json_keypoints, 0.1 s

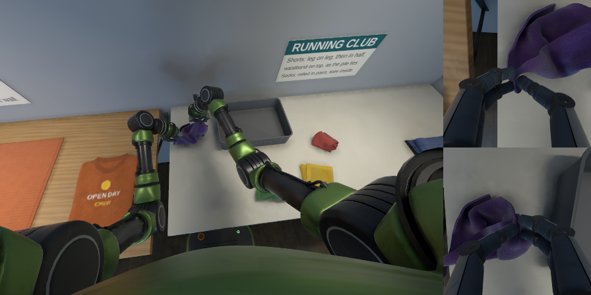R 676 44 910, 29 0 -96, 16 -99 5, 0, tips 0 -7 141, 12 10 145, -12 10 145. L 586 179 900, 28 0 -96, -3 -100 -1, 0, tips 0 8 142, 12 -10 145, -12 -9 145. Base. Camera 100 -6 1636, 48 -5 -88, -11 -99 0
{"right": {"points": [640.9, 43.9, 1025.1, 674.6, 54.1, 909.9, 677.9, 34.2, 910.9], "thumb": [0.0, -7.3, 141.2], "index": [11.5, 9.7, 145.0], "middle": [-11.5, 10.4, 145.0]}, "left": {"points": [552.3, 179.3, 1015.4, 585.7, 169.3, 900.2, 586.4, 189.6, 900.4], "thumb": [0.0, 7.8, 142.4], "index": [11.5, -10.0, 145.1], "middle": [-11.5, -9.2, 145.0]}, "base": [0.0, 0.0, 0.000]}

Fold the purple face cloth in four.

{"right": {"points": [620.1, 37.0, 1051.4, 657.2, 47.7, 937.3, 659.9, 27.9, 938.1], "thumb": [0.0, 12.7, 129.2], "index": [11.5, -9.3, 135.0], "middle": [-11.5, -9.6, 135.0]}, "left": {"points": [535.8, 185.4, 1041.5, 572.8, 175.3, 927.3, 574.9, 195.6, 928.0], "thumb": [0.0, -0.8, 138.8], "index": [11.5, -1.8, 141.7], "middle": [-11.5, -1.7, 141.4]}, "base": [0.1, 0.0, 0.000]}
